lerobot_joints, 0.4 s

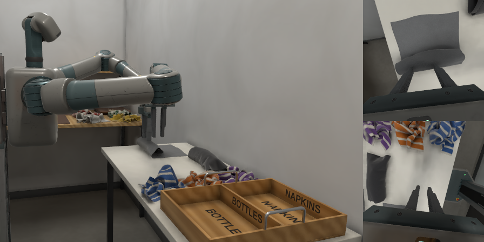R joints 98 38 -85 116 -80 96 -11, 521 -157 158, 0 0 -100, -100 1 0, 26. L joints 114 33 -123 107 105 -66 63, 583 183 73, 0 0 -100, -2 -100 0, 70. Torso joints 604. Base. Camera 32 -1506 445, 40 90 -16, 92 -40 4
{"right_j1.pos": 98.5, "right_j2.pos": 38.2, "right_j3.pos": -85.1, "right_j4.pos": 116.2, "right_j5.pos": -79.6, "right_j6.pos": 96.1, "right_j7.pos": -10.7, "right_grip.pos": 20, "left_j1.pos": 114.5, "left_j2.pos": 33.4, "left_j3.pos": -123.3, "left_j4.pos": 107.0, "left_j5.pos": 105.0, "left_j6.pos": -66.3, "left_j7.pos": 63.5, "left_grip.pos": 55, "t1.pos": 604.0, "forward.pos": 0.0, "left.pos": 0.0, "turn_left.pos": 0.0}

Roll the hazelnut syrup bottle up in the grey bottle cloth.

{"right_j1.pos": 98.5, "right_j2.pos": 38.2, "right_j3.pos": -85.1, "right_j4.pos": 116.2, "right_j5.pos": -79.6, "right_j6.pos": 96.1, "right_j7.pos": -10.7, "right_grip.pos": 20, "left_j1.pos": 114.2, "left_j2.pos": 33.4, "left_j3.pos": -123.4, "left_j4.pos": 107.0, "left_j5.pos": 104.8, "left_j6.pos": -66.1, "left_j7.pos": 63.5, "left_grip.pos": 55, "t1.pos": 604.0, "forward.pos": 0.0, "left.pos": 0.0, "turn_left.pos": 0.0}
